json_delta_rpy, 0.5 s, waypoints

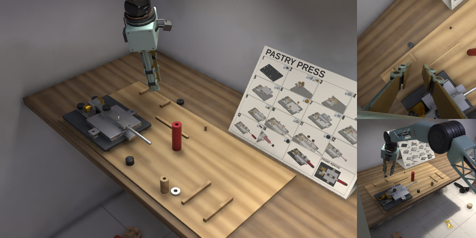R 1143 19 135, 20 3 -98, -72 -67 -17, 37. Base. Camera 382 -864 844, 56 57 -60, 71 -70 0

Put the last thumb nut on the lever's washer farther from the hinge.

{"arm": {"position": {"x": 74.1, "y": -19.0, "z": -50.5}, "rotation": {"roll": -12.3, "pitch": -3.3, "yaw": 41.5}}}
